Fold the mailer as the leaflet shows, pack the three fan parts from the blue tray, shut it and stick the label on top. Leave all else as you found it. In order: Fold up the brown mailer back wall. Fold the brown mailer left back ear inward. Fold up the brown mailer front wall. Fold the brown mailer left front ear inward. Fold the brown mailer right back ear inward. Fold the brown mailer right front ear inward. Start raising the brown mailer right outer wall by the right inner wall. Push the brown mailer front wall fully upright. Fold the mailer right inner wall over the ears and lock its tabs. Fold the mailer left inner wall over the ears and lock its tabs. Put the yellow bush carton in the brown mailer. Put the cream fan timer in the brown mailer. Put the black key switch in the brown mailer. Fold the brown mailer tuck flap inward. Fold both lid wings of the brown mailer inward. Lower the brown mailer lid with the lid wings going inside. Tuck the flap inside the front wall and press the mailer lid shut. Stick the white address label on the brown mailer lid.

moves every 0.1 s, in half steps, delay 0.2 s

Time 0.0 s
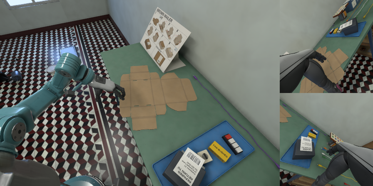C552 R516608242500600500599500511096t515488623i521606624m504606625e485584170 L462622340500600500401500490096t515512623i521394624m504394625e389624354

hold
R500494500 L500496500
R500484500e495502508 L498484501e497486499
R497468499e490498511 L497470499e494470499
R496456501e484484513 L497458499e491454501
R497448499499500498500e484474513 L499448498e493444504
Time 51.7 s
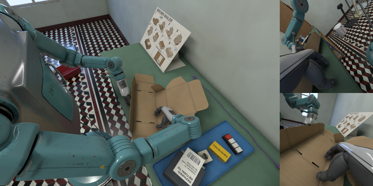C552 R518659330454589503498496600054t515512624i521581625m504581625e483603274 L475661366510599503457502590051t515487624i521421625m504421625e395617408

Rt500504500m500499500 L484502501i500499501
R500500500t500508500i500495500m500498500 L468492502
R493490500t500501500i501500500 L447480503499504496500
R484480501t500498500i500501500 L433470503502508492500t500501500
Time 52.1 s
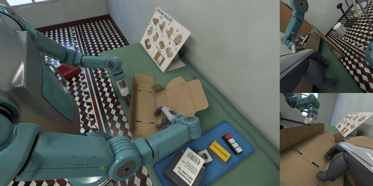C552 R518659330454589503498496600050t515515624i521579625m504581625e483603274 L474661366510599503457501590049t515484625i521421625m504421625e393617409

R478476507498500494500 L422470505502514489500
R474478515498500487500 L419474507501516487500
R471484529499502477500 L419482515504514488500t500501500
R470490538500504467500 L418488520505512490500e416478533
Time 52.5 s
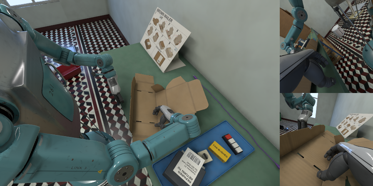C552 R514655332458591502497497600050t515515624i521579625m504579625e478607270 L458654367518598504465503594049t516485625i521420626m504421625e378616416

R471494543499504462500 L420498528505510490500e414470532
R472494545501502461500 L421504532503508491500e410458535
R470494546501502461500 L420508535505508490500
R469494544499504462500 L420508535506508491500
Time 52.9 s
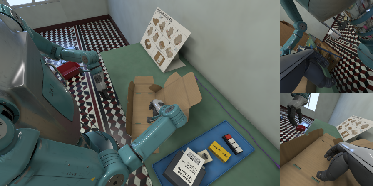C552 R509653340483599502499498600050t515514624i521579625m504579625e470614266 L441653372526596505472502596050t515485625i521420626m504421625e360609423

R473496539500504467500 L430508531505506492500
R479498533500502471500 L443506525503504493500
R487500520501500483500 L465504516502504496500
R495500508500500493500 L487502506502502499500
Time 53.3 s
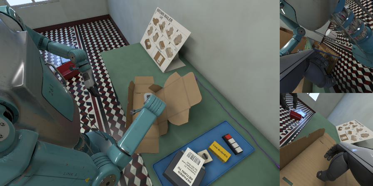C552 R505652348508600502501498600050t515514624i521579625m504579625e464618266 L427654379533594507476501597050t515485625i521420626m504421625e345596430

hold
R500500500
hold
R502506489501500502500
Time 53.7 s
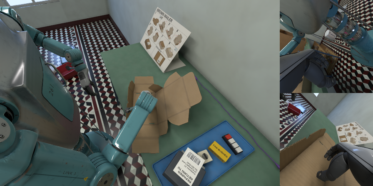C552 R504652349511599502501498600050t515514624i521579625m504579625e463618266 L425654380533594508477500597050t515485625i521420626m504421625e344594431

R509516466501500504500
R513530451
R513542451501500504500
R509544463e489504479
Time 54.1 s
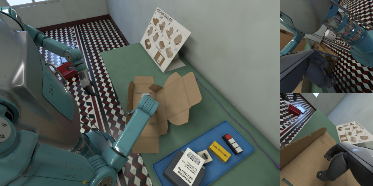C552 R505655344509600502501497600050t515514624i521579625m504579625e463618262 L425654380533594508477500597050t515485625i521420626m504421625e344594431

R504530481e491506494
R495516496498496501500
R486516500498490501500
R473514503500484500500
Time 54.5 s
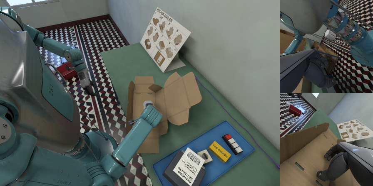C552 R506660339508600502499498600049t514515624i521579625m504579625e461618259 L425654380533594508477500597050t515485625i521420626m504421625e344594431

R458514506501478502500
R448514508501472502500
R444514510499470503500t507501501i501500500
R443514511499470503500t509502501
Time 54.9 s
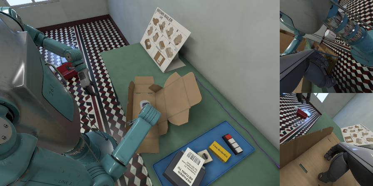C552 R500660340508600503486498599052t509512624i520579625m504579625e461618258 L425654379533594508477500597050t515485625i521420626m504421625e344594431

R444514510501472504500t510504501
R448514508501474504500t507505500i501499500m500499500
R457516507499480503500t506510500i500496500m500498500
R468516506501486502500t506515499i500494499m500496499
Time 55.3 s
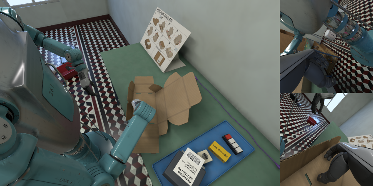C552 R491660342507600504466498594054t510509624i521578625m504579625e462618259 L425654380533594508477500597050t515485625i521420626m504421625e344594431

Rt505516499i500494499
R488516500501498504500t505513499i500497500m500499500
Rt505510500i500501501
Rt505507500i500503501m500502501
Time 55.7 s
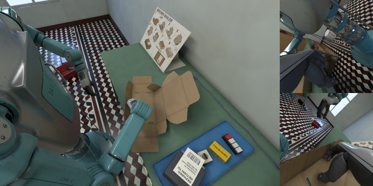C552 R488660343507600504461499592046t511513624i520572624m504576625e462618259 L425654379533594508477500597050t515485625i521420626m504421625e344594431

Rt504505500i501505500 L504500502
R493518500t504503500m500502500 L522500512501504497500
R493522500i501505501 L545502525501510497500
Rt503501501 L571506540499518496500
Ri500505501m500501500 L591506548501522494500
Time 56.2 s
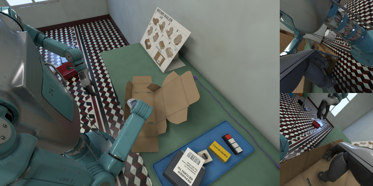C552 R487660343507600504461499592045t512515624i521573624m504578625e461618259 L428654381534594507479500598050t515485625i521420626m504421625e347595431

R494522499t503501501 L600506554500524493500
L601506553500524493500
L597506549501522490500
L589506542500516488500
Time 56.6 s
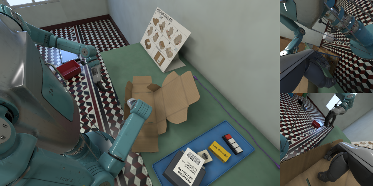C552 R487660343507600504461499592047t512514624i520573625m504579625e462618259 L446656391539592502495501600050t515485625i521420626m504421625e365601432

L572510527499506479500
L556512513496496472500
L546510508493490474500
L548506512490488480500
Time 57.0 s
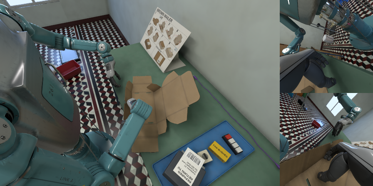C552 R487660343507600504461499592047t512514624i520573625m504579625e462618259 L465657398552585497503502600050t515485625i521420626m504421625e375605429

L556502513483492492500
L564496513476498504500
L563490505469502511500
L557488492468504516500
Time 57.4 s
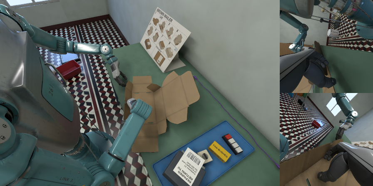C552 R487660343507600504461499592047t512514624i520573625m504579625e462618259 L474658400558581492498512599050t515485625i521420626m504421625e382608425

L548490478475506524500
L542492470484508530500
L538492466490510533500
L533494469494510530500
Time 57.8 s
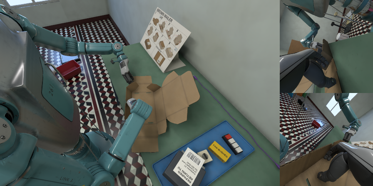C552 R487660344507600504461499592047t512514624i520573625m504579625e462618259 L486655396544585471499532595050t515485625i521420626m504421625e401606421

L520496482499506520500
L507500493
L500502500
Lm500499501
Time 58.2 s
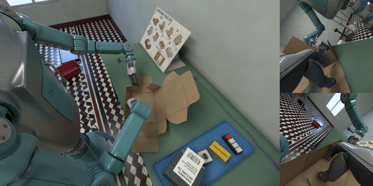C552 R487660343507600504461499592047t512514624i520573625m504579625e462618259 L490654392530590467499535594049t515485625i521420626m504421625e412602417

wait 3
L503502501
hold
L503502501
Lm500499499
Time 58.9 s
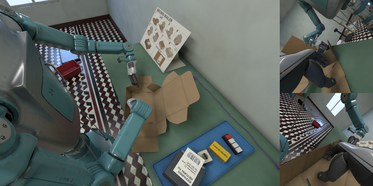C552 R487660344507600504461499592047t512514624i520573625m504579625e462618259 L490655392530590468498534594050t515485625i521420626m504421626e412602417

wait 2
L506500480505502511500
L510500457511506521500
L509500449519508526500
L503504453525506527500
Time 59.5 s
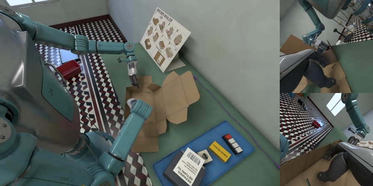C552 R487660344507600504461499592047t512514624i520573625m504579625e462618259 L490655388523593470498531595050t515485625i521420626m504420625e415601416

L497506459526506526500m500501501
L492508462526504526500
L484508468521504522500m500501500
L477508472515502519500
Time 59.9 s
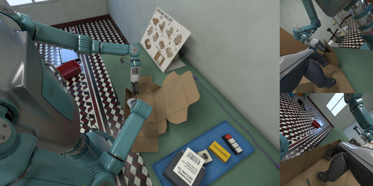C552 R487660344507600504461499592047t512514624i520574625m504579625e462618259 L488656378502599489498511599049t515485625i521421626m504421626e422598412

L482506483508500512500
hold
L504500507498500497500
L513498516491500489500i501499499
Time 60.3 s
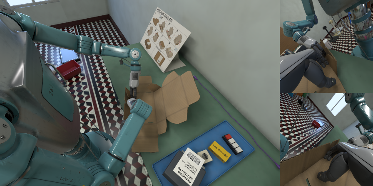C552 R487660344507600504461499592047t512514624i520574625m504579625e462618259 L485657376495600495498505600049t515485625i521421626m504421625e422599411

L521496529484498482500
L525494539478496474500
L517494541474496471500
L507496543473494473500
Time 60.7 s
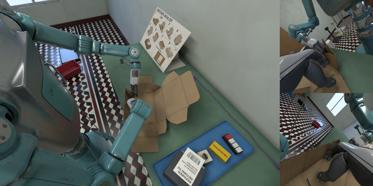C552 R487660344507600504461499592047t512514624i520574625m504579625e462618259 L490656381510598482498518598050t515485625i522420625m504421625e420599413

L497498554476492470500i500500501
R496520498 L490498561485488469500
R499504498 L486484548496480483500
R504482495 L483468525506474498500e432508542
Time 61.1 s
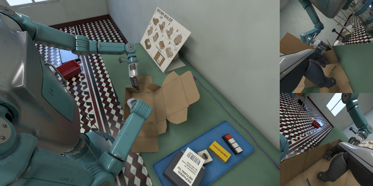C552 R487660343507600504461499592047t512514624i520574625m504579625e462618259 L489654392531590471496532595050t515485625i522420626m504421625e411603417

R515448486i501504500 L484456508513468508500
R522418471t501499500 L481454500512466511500
R523416451504502502500 L485460491508464512500
R521432434503504505500e508482450 L487468484504464509500
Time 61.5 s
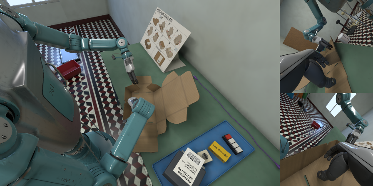C552 R490648339506600505461498592049t515515624i521579625m504579625e465616257 L486645394531594485473524593050t515485625i522420626m504421625e398603426

R519458411504510507500e487486429 L488478474497462507500
R513480396507514510500 L491484468493462504500
R512492387508516509500 L493490467492462505500
R513494389508514509500 L493492467493462504500
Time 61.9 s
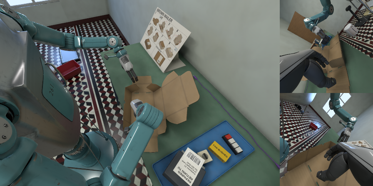C552 R494641323502600509467493594049t515514624i521579625m504579625e464613242 L484641390530595491451523584050t515485625i522420626m504421625e390604428

R511496407505512508500 L493492467492460503500
R509498432504510507500 L493490467492460503500
R505500463 L494490466491460504500
L494490466492462505500
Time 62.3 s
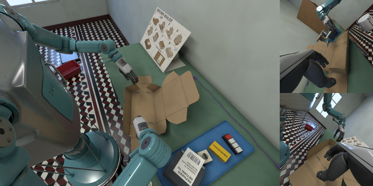C552 R496639304498599514477486596049t515514624i521579625m504579625e456608226 L482639383529595495429525566050t515485625i522420626m504421625e385608425

L493490467493462504500
L493492467493460504500
L493494467492460503500
L491496468492460503500
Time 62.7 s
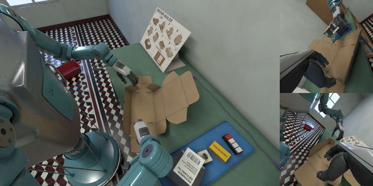C552 R496639303497599514477486596049t515514624i521579625m504579625e456607225 L480637375527596497411526538050t515485625i522420626m504421625e383616415

R500500500 L489502472493460504500
L487506473493460504500
L487510473495464503500
L488510474495468503500
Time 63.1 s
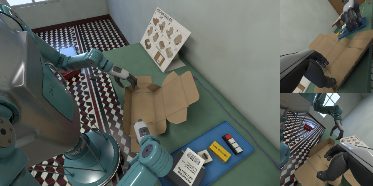C552 R496639303497599514477486596049t515514624i521579625m504579625e456607225 L478637370525597499404525514050t515485625i522420626m504421625e380623400

L492506484497480502500e494508466
L498502494500492500500e500502493
hold
hold
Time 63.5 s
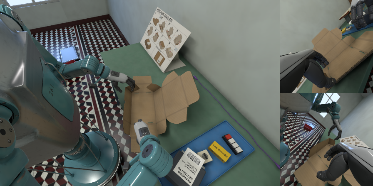C552 R496639302497599514477486596049t515514624i521579625m504579625e456607225 L477638366524597500403524498050t515485625i522420626m504421625e379625391

hold
hold
hold
R498500501 L498500501
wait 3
L494518499500500488500t500495500i500505500m500505500
L488536500499500477500
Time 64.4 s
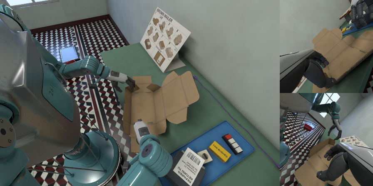C552 R496639303497599514477486596049t515514624i521579625m504579625e456607225 L477639367524597501403524498050t515485625i522420626m504421625e379625392

L487548499500500474500t500495500i500505500m500505500
L494548499500500478500t500495500i500506500m500505500
L504544499500500486500i500506500m500505500
L510538501t499496500i500506500m500505500
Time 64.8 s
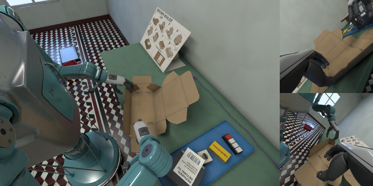C552 R496639303497599514477486596049t515514624i521579625m504579625e456607225 L475647366539592501408539498038t516480625i522427626m504427625e367625390

L509524499501500497500t499495500i500506500m500505500
L504512499t500495500i500506500m500505500
Lt500495500i500506500m500505500
Lt500495500i500506500m500505500
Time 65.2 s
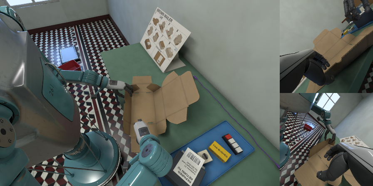C552 R496639303497599514477486596049t515514624i521579625m504579625e456607225 L477652366542591501409542498026t515474625i522434626m504433625e366625389

Lt500495500i500506500m500505500
Lt500495500i500506500m500505500
Lt500494500i500507500m500505500
Lt500494500i500507500m500505500
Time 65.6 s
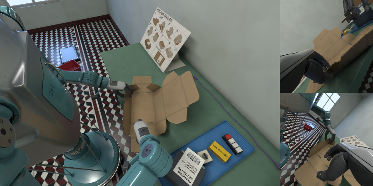C552 R496639303497599514477486596049t515514624i521579625m504579625e456607225 L477652366542591501409542498015t515469625i522441626m504439625e366625389

Lt500494500i500506500m500505500
Lt500494499m500505500
Lt500499499m500505500
Lt500494498i499507498m500501499
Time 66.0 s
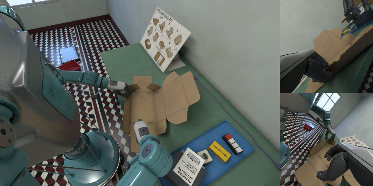C552 R496639303497599514477486596049t515514624i521579625m504579625e456607225 L477652366542591501409542498002t515463625i522447626m504445625e366625389

L500500500501500504500t501485495i498512496m500502498
L497498499499498510500t503476491i498516493m500504497
L493496497498494516500t503475490i498517493m500505497
L488496496499492517500
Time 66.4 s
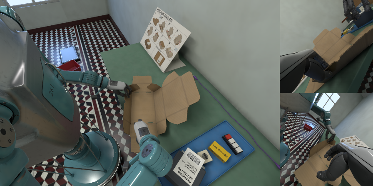C552 R496639303497599514477486596049t515514624i521579625m504579625e456607225 L477652366540591501409540498000t515462624i521450626m504448624e367626389

L478496495499486520500t505475489
L466498496498482518500e496502483
L458498494496480517500e493500493
L456498495496478517500e494500499
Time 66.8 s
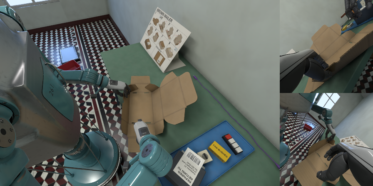C552 R496639303497599514477486596049t515514624i521579625m504579625e456607225 L473652366528596502405528490000t514462624i520450625m504448624e368626385

L455498493498478518500e499500498
L457498492498478518500e500500500
L458498494496480517500e502500499
L461498495497480514500e496502491
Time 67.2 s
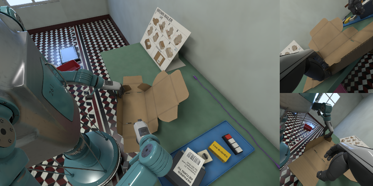C552 R496639303497599514477486596049t515514624i521579625m504579625e456607225 L462651364515599503405515473000t514462624i520451625m504447624e367626385

L466500496498484511500e495500489
L475500497498488508500e494500494
L484500498e497500499
L494500499501496502500
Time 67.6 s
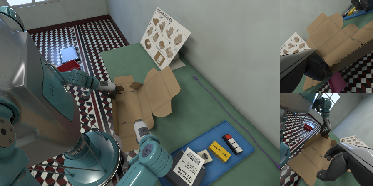C552 R496639303497599514477486596049t515514624i521579625m504579625e456607225 L455651363507600503408508463000t514462624i520451625m504447624e366626384

L500500500500498500500
hold
hold
L502500499499496503500e513500501
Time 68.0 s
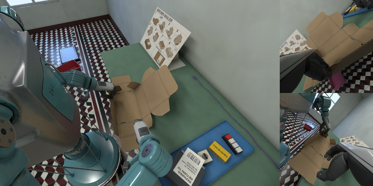C552 R496639303497599514477486596049t515514624i521579625m504579625e456607225 L454651363506600503408507460000t514462624i520451625m504447624e365626383

L502500499497490507500e522502500
L503500498497488509500
L503500498497488509500e526502493
L502500496498488508500
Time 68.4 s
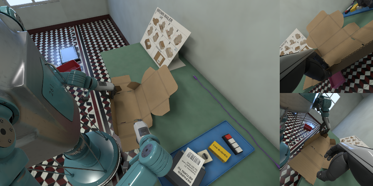C552 R496639303497599514477486596049t515514624i521579625m504579625e456607225 L454651363503600502410503456000t513462624i520451625m504447624e369627383

L502500499498488508500
L502500499497486509500
L502500499495488508500t506475490i499514494m501507497
L502500499498492504500
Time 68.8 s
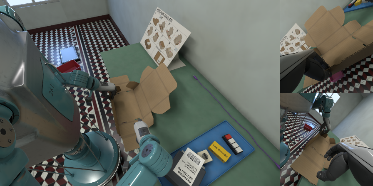C552 R496639303497599514477486596049t515514624i521579625m504579625e456607225 L455651363497600500414498449000t513462624i520451625m504447624e373627380

hold
hold
Lt504481493i499511496m500505498
Lt501493498i500504499m500502499
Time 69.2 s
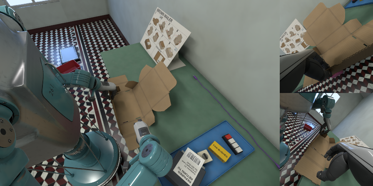C552 R496639303497599514477486596049t515514624i521579625m504579625e456607225 L455651362495600499417495445000t514462625i522451625m505447624e374627378

Lt500501500i500499500m500499500
Lt500501500i499498501m500498500
Lt500501499i500496501m500497500
Lt500501499i500496501m500497500
Lt501504499i500491501m500494500
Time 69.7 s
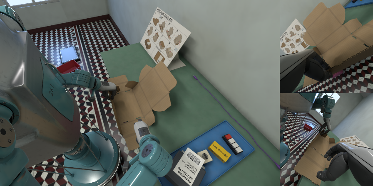C552 R496639303497599514477486596049t515514624i521579625m504579625e456607225 L455651362495600499417495445003t513465625i521450625m505445624e374627378

Lt502510500i501481500m500489501
Lt502515500i500476499m500486501
Lt501516500i500479498m500486501
Lt500516500i500481499m500485500
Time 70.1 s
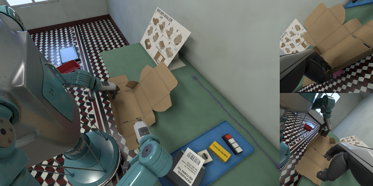C552 R496639303497599514477486596049t515514624i521579625m504579625e456607225 L455651362495600499417495445031t515477624i521432625m505432625e374627378

Lt500515500i500484500m499483500
Lt500509500
hold
Lm500498500
